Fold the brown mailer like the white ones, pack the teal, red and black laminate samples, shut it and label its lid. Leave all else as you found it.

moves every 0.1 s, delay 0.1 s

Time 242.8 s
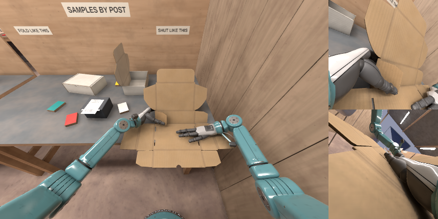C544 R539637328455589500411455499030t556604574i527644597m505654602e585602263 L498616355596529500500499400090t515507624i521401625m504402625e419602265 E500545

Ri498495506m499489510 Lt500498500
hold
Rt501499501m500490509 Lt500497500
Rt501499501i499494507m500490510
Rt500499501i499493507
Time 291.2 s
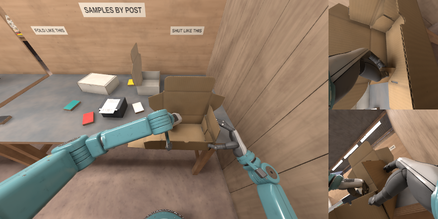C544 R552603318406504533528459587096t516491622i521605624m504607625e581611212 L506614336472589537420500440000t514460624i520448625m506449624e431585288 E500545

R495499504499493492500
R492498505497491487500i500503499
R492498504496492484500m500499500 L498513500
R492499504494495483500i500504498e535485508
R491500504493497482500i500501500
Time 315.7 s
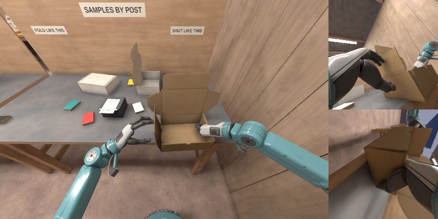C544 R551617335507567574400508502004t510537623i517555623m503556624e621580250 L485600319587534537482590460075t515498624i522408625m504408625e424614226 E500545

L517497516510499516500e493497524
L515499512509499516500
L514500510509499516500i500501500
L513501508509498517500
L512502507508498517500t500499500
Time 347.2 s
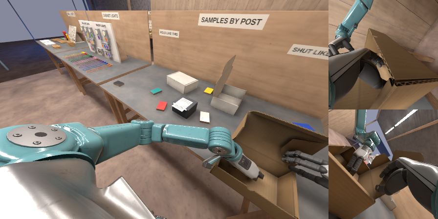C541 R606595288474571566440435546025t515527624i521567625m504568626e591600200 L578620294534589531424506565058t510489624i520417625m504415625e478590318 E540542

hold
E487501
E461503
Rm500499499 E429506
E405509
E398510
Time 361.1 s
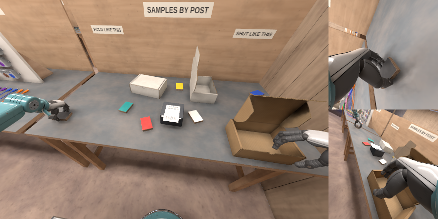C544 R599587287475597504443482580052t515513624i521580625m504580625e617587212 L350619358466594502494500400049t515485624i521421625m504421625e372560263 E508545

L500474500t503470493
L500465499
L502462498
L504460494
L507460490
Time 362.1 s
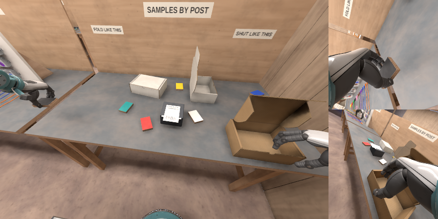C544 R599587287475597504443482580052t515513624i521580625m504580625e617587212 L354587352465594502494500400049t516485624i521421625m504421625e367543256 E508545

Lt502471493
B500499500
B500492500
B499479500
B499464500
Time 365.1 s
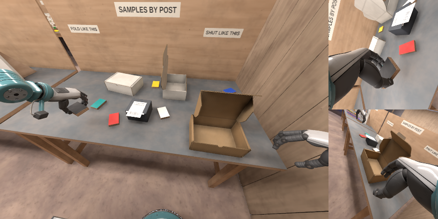C544 R599587287475597504443482580052t515513624i521580625m504580625e617587212 L403588340471594519445500417049t516485624i521421625m504421625e366533250 E508545

L555501487500518500500
L554501487500518499500
L554501487500518499500
L555501487500518500500
L555502487499518500500e519537531
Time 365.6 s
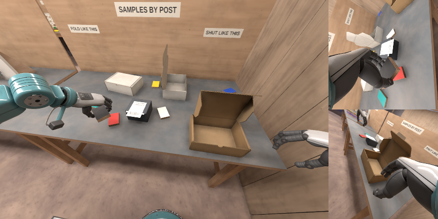C544 R599587287475597504443482580052t515513624i521580625m504580625e617587212 L432588334479594528420500440049t516485624i521421625m504421625e368549258 E508545

L555501488499518500500
L555501488500517500500
L555501488500516499500
L554501488500516499500
L554502489500516499500
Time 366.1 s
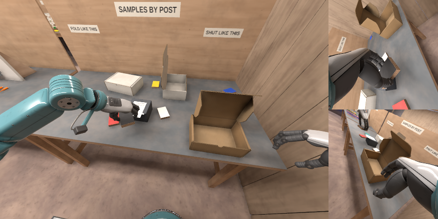C544 R599587287475597504443482580052t515513624i521580625m504580625e617587212 L462588327489594532405500468049t516485624i521421625m504421625e382567276 E508545

L555502489500515500500t501471493m501511497
L555501489500514500500
L555501490500513500500
L555502491500512499500
L556501492500511499500
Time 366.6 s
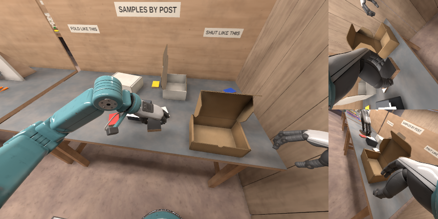C544 R599587287475597504443482580052t515513624i521580625m504580625e617587212 L492589321497594534400500494049t515485624i521421625m505421625e404575293 E508545

L555501493500510500500
L555502494500509500500
L555502495500507499500
L555502496500506499500
L555502497500505499500
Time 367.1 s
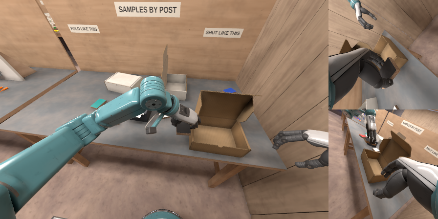C544 R599587287475597504443482580052t515513624i521580625m504580625e617587212 L522590318503594534400500510049t515485624i521421625m505421625e431576302 E508545

L555502498500504499500
L555503499500504499500
L552507503e542486499
L547515507500501499500e534479501
L536527510e521480502
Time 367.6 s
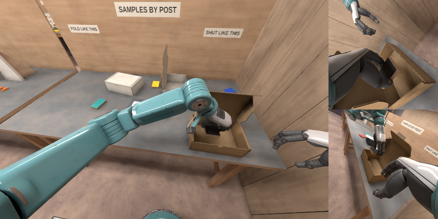C544 R599587287475597504443482580052t515513624i521580625m504580625e617587212 L551593318505594533401500517049t515485624i521421625m505421625e457571302 E508545

L523538510501500499500e512487502
L510542509e503495501
L503541507t503470493e499500500
L499534505e499505499
L499526502t502477495i499515497m500508498
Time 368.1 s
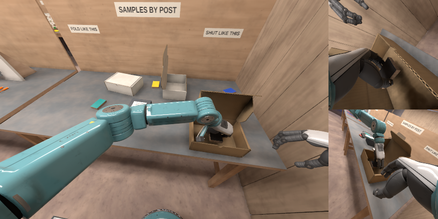C544 R599587287475597504443482580052t515513624i521580625m504580625e617587212 L561613322506594534401500517049t515485624i521421625m505421625e464565303 E508545

L499514500t500492499i500505499m500503499
Lt500501500i500499500m500499500
Lt500501500i500499500m500499500
Lt500501500i500498500m500498500
Lt500502500i500498500m500498500
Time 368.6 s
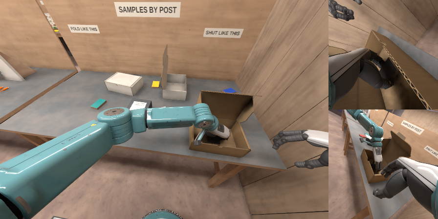C544 R599587287475597504443482580052t515513624i521580625m504580625e617587212 L560618322506594534401500517053t515488624i521419625m505420625e463568302 E508545

Lt500506500i500494500m500494500
Lt500508500i500492500m500492500
Lt500506500i500495500m500495500
Lt500502500
hold
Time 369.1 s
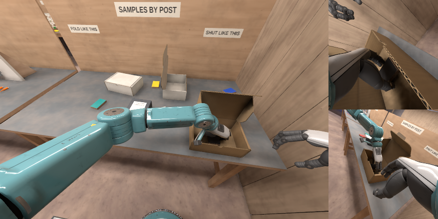C544 R599587287475597504443482580052t515513624i521580625m504580625e617587212 L560618322506594534401500517067t515494624i521412625m505412625e463568302 E508545

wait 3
L500481499e499485506
L498462497e496471512
L492453494e490467514
L485454491e484469513
L473461490e474476512
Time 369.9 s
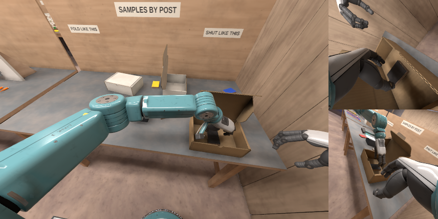C544 R599587287475597504443482580052t515513624i521580625m504580625e617587212 L558603320506594534401500517067t515494624i521412625m505412625e461558306 E508545

L463471491499499501500
L454482495499497500500
L450490498500496500500
L448495500500495500500
L447498501499495501500t500501500i500499500m500499500
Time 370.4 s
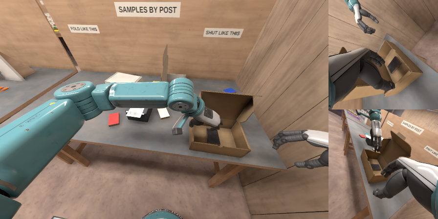C544 R599587287475597504443482580052t515513624i521580625m504580625e617587212 L536591317505594534401501513067t515494624i521412625m505412625e441551311 E508545

L447500502499496501500e449497493
L446501503500496501500m500498500
L446501503500495501500t500501500
L447501503499495500500t500502500i500498500
L447500504499495500500
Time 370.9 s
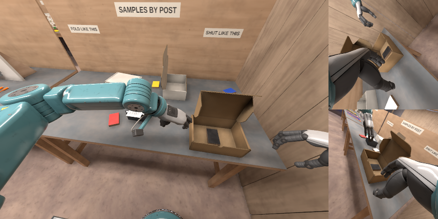C544 R599587287475597504443482580052t515513624i521580625m504580625e617588212 L507591318502594534400500504069t515495624i521411625m505411625e413551306 E508545

L447500505500495501500t500502500m500498500
L447501506500495501500
L447501507500495500500t500502500i500498500
L447500508500495500500
L448500509500495501500t500502500m500498500
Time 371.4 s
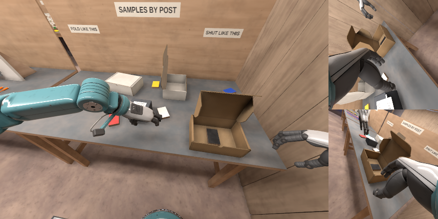C544 R599587287475597504443482580052t515513624i521580625m504580625e617588212 L478591321499594534400501495074t515498625i522409625m505409625e388549290 E508545

L449500512499495501500
L449501515499494500500
L450502517500494500500
L451504519500495500500
L452507522500496500500
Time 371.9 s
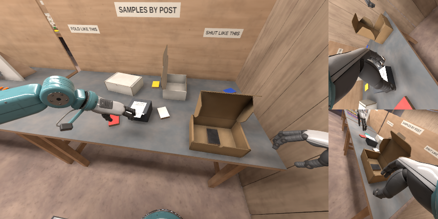C544 R599587287475597504443482580052t515513624i521580625m504580625e617588212 L451591329495594534401500485076t515499625i522408625m505407625e373545270 E508545

L454510524500496501500
L460514529500495501500
L468520534500494500500
L482529536500495500500e508506518
L493533533500496501500e511509522
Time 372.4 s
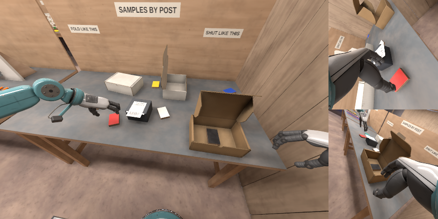C544 R599587287475597504443482580052t515513624i521580625m504580625e617587212 L429599344493594532403501476076t515499625i522408625m505407625e370545265 E508545

L499522521501497501500
hold
hold
hold
L501517500500498500500t500498500i500501500m500502500
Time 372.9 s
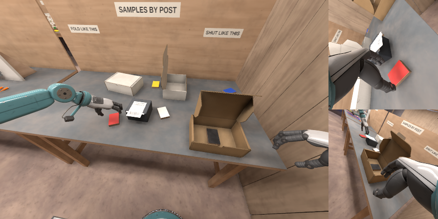C544 R599587287475597504443482580052t515513624i521580625m504580625e617587212 L429607351491594533404500473076t515499625i522408625m505407625e374548271 E508545

L500532500500497500500t500495500i499503500
L500531500t500499500i500502500
L500521500t500496500i500503500m500502500
L500511500t501484500i500511500m500507500
Lt500498500i500502500m500501500
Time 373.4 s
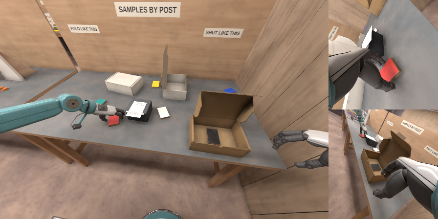C544 R599587287475597504443482580052t515513624i521580625m504580625e617587212 L429619351490594532404500471070t515496625i521411625m505410625e375551273 E508545

Lt500489500i500508500m500505500
Lt499501500i500502500
Lt500494500i500508500m500509500
Lt500498500i500505500m500512500
Li500501500
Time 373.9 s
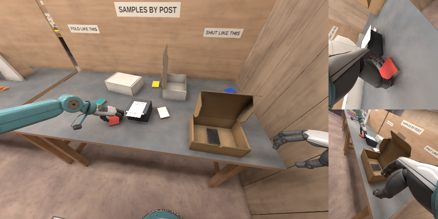C544 R599587287475597504443482580052t515513624i521580625m504580625e617587212 L429619351490594533404500471053t515487625i521419626m505418625e375552273 E508545

Lt501489498i500507499m500501499
Lt502474495i500514498m500503499
Lt502463490i499522495m500507497
Lt502466491m500509498
Lt503465490i499526494m500513497
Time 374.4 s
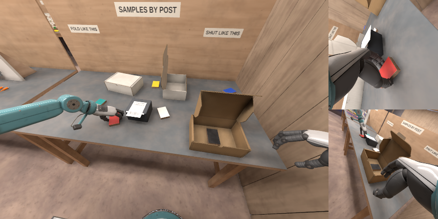C544 R599587287475597504443482580052t515513624i521580625m504580625e617587212 L429619351490594533404500471049t515484624i521420625m504420625e375552273 E508545

hold
Lt503465490
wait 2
L500482499t503467491i499524495m500512498
L500463496
L498454485500502500500t503468492i499523496m500511498
L499455473500505500500t503469492
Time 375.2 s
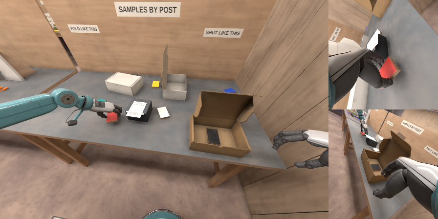C544 R599587287475597504443482580052t515513624i521580625m504580625e617587212 L429609350490594533404500471049t515484624i521421625m504420625e374549271 E508545

L510462466500506500500i500522495
L524471464500506500500t502470492i500522495
L536479467499506500500
L544485471499506500500
L549490475500506500500e508500519
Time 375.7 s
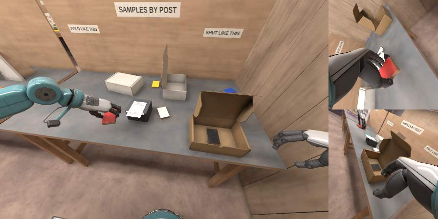C544 R599587287475597504443482580052t515513624i521580625m504580625e617587212 L440592332493594534402500481049t515485624i521421625m504420625e369543263 E508545

L552495478500506500500
L554498482500506500500
L555500486499506499500
L556500490499506499500
L556500492500506500500t503470493i499520496m500510498
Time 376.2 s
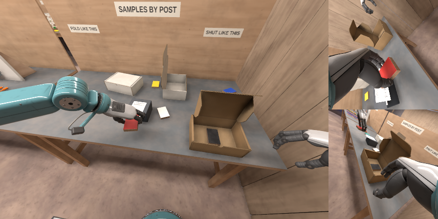C544 R599587287475597504443482580052t515513624i521580625m504580625e618587212 L468590322497594534400500492049t515485624i521421625m504420625e377545278 E508545

L556500493500506500500
L556500494500506500500
L556500496500506499500e547503533
L556500496500505499500
L556500496500505500500
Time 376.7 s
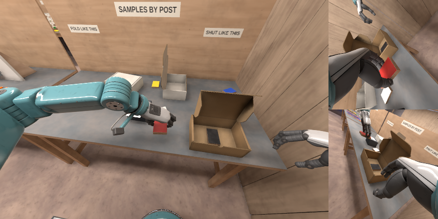C544 R599587287475597504443482580052t515513624i521580625m504580625e617587212 L499591319501594534400500503049t515485624i521421625m504421625e400550300 E508545

L556500497500505500500
L557499498501505499500
L556500497501505499500
L555501497500505499500e553498507
L555502498500504500500
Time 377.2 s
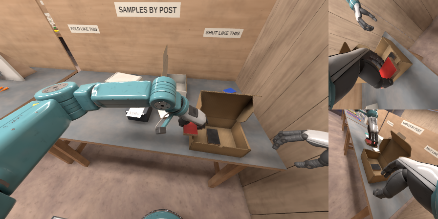C544 R599587287475597504443482580052t515513624i521580625m504580625e617587212 L529591318504594533401500512049t515485624i521421625m504421625e430551310 E508545

L555503501501504500500
L553507503501503499500
L545518507
L534530510
L520539510
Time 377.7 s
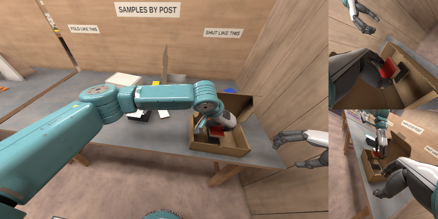C544 R599587287475597504443482580052t515513624i521580625m504580625e617587212 L556597319505594533401499516049t515485624i521421625m504421625e457552308 E508545

L508541508
L501536505
L500527502t501477495i500516497m501508498e500511497
L500514500t500492499i500505499m500503499
Lt500501500i500499500m500499500
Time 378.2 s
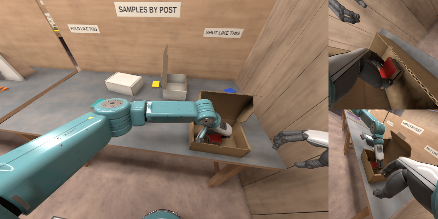C544 R599587287475597504443482580052t515513624i521580625m504580625e617587212 L560614322505594534401500517049t515485624i521421625m504420625e463561304 E508545

Lt500501500i500499500
Lt500501500i500498500m500498500
Lt500502500i500498500m500497500
Lt500506500i500494500m500494500
Lt500509500i500492500m500492500
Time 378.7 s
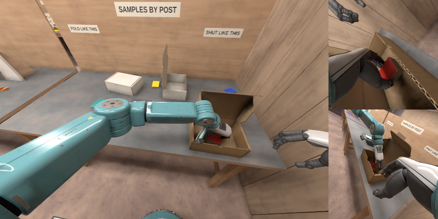C544 R599587287475597504443482580052t515513624i521580625m504580625e617587212 L560614322506594534401500517055t515488624i521418625m504417625e463561304 E508545

Lt500506500i500494500m500496500
L500501501t500502500i500498500
Li500501500
L500500500
hold
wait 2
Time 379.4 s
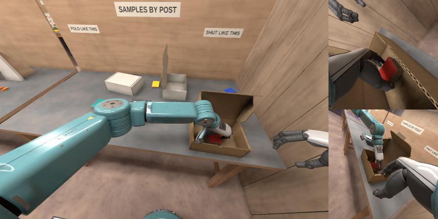C544 R599587287475597504443482580052t515513624i521580625m504580625e617587212 L560614322506594534401500517067t515494624i521413625m504412625e463562304 E508545

L499481499
L497462497
L489454492
L478457488
L465468490
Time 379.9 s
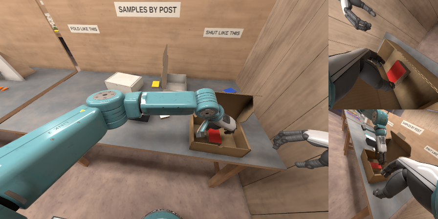C544 R599587287475597504443482580052t515513624i521580625m504580625e617587212 L557599319506594534401500517067t515494624i521413625m504412625e460556307 E508545

L455480493499498500500e456489509
L449489497499496500500
L447493499500496501500t500501500i500499500m500499500
L446497502500495501500
L447499506499494500500t500503500i500497500m500497500
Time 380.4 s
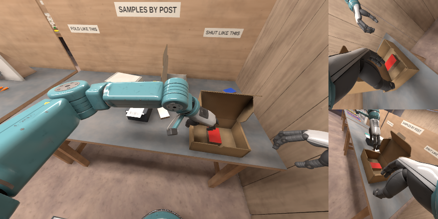C544 R599587287475597504443482580052t515513624i521580625m504580625e617587212 L532590317504594535401500512067t515494624i521412625m504412625e437551311 E508545

L447501511499492500500
L448501515499491501500t500503500i500497500m500497500
L449501518500490501500i500498500e455495485
L450501520500489501500t500503500i500497500m500497500e458494483
L451501522500488501500e461496481
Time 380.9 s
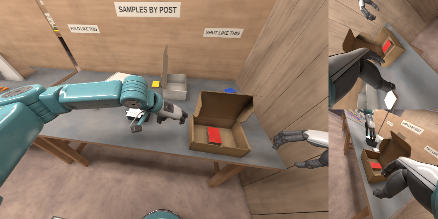C544 R599587287475597504443482580052t515513624i521580625m504580625e617587212 L504591324499594534400500496074t515498625i521409625m504409625e411551305 E508545

L452501524499487500500t500503500i500497500m500497500e464497479
L452501524500487500500e466496478
L452501525500487500500t501503500i500497500m500497500
L453501526500487501500
L453500526500486501500t500503500i500497500m500497500
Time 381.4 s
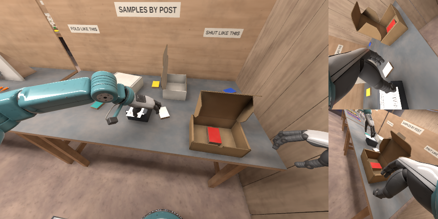C544 R599587287475597504443482580052t515513624i521580625m504580625e617587212 L477591337491594533404500472082t515502624i521405626m504405625e392549294 E508545

L453501526500486500500
L453501527500486500500t500502500i500498500m500498500
L453501527500486500500
L454501527500486500500t500502500i500498500m500498500
L453501527500486501500
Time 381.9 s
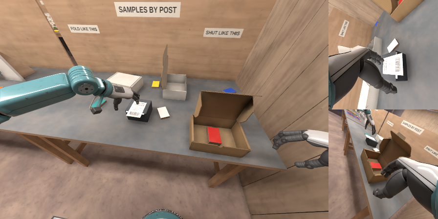C544 R599587287475597504443482580052t515513624i521580625m504580625e617587212 L451592351483594529414500448088t515505624i521402625m504402625e382547284 E508545

L453501527500485501500t500503500i500497500m500497500e493495492
L454501528501485500500e495495494
L454501528501485500500t500502500i500498500m500497500
L454502528500486500500t500502500i500499500
L454503528500486501500t500502499i500498499m500497500
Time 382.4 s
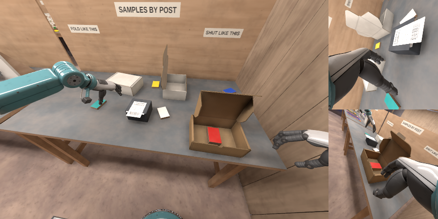C544 R599587287475597504443482580052t515513624i521580625m504580625e617587212 L426592366476594523432500427095t515508624i521398625m504398625e379546280 E508545

L454503528500485501500t500503499i500498499m501497500
L455503527501485501500
L457508524501486500500i500495499m500497500
L461516521500486500500t500501500m500498500
L467529518500487501500
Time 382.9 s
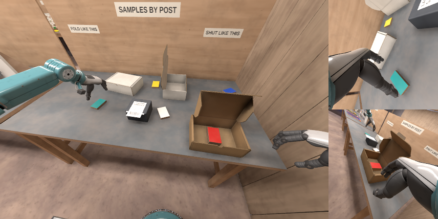C544 R599587287475597504443482580052t515513624i521580625m504580625e617587212 L402595380471594515453500412096t515512623i521397625m504394626e381547283 E508545

L475536514501489501500e510510510
L485526508
L495509503
L501501500500500500500
hold
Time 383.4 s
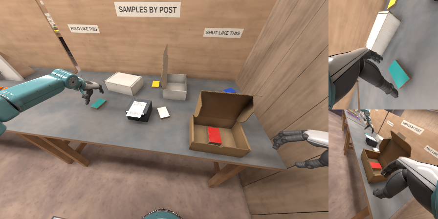C544 R599587287475597504443482580052t515513624i521580625m504580625e617587212 L392607385468594512465500406096t515512623i521394624m504394626e385551287 E508545

L501503500i500501500
L501516500500498500500
L501529500500497500500t500498501i500503501m500503500
L501530500t501496501i500504502m500501500
L501523500t501492502i500506502m500502500
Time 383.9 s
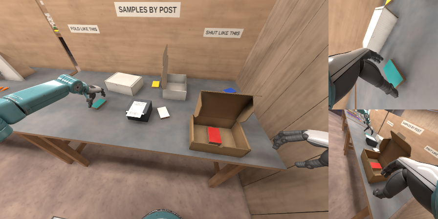C544 R599587287475597504443482580052t515513624i521580625m504580625e617587212 L393615384468594511467500405096t515511623i521396624m504395625e386553288 E508545

L501512500t500499501i500500501m500501500
hold
L500500500
Lt500499500i500502500m500502500
Lt500492500i500507500m500508500
